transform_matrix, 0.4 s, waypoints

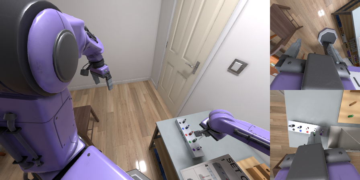R 520 -207 215, 26 -18 -95, -54 -84 1, 4. L 382 412 422, 0 0 -100, 0 -100 0, 94. Base. Camera 122 44 759, 63 37 -68, 51 -86 0
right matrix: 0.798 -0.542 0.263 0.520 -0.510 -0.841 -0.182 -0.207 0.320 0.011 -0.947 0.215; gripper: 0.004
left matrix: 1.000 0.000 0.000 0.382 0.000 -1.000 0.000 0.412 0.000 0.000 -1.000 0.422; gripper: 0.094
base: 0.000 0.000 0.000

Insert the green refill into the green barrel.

right matrix: 0.797 -0.541 0.269 0.524 -0.512 -0.841 -0.176 -0.200 0.321 0.003 -0.947 0.209; gripper: 0.000
left matrix: 1.000 0.000 0.000 0.382 0.000 -1.000 -0.001 0.411 0.000 0.001 -1.000 0.422
